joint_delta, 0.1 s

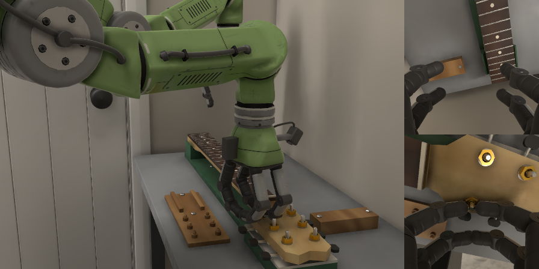R joints -26 -37 79 49 144 111 -119, 389 -50 914, 0 0 -100, 32 -95 0, 7, tips 19 -11 131, 18 12 131, -18 6 129, -18 -6 129. L joints 28 3 45 65 119 149 76, 482 413 1015, 0 0 -100, -97 26 0, 66, tips 19 41 146, 18 -41 146, -18 -41 146, -18 41 146. Torso joints 848. Base. Camera 159 -706 1222, 22 94 -24, 97 -23 0

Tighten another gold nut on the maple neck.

R497510487506498505575493t500518488i500475482m500478483r500522483 L500501499499500500501501t500500500i500499500m500499500r500501500 B500500500
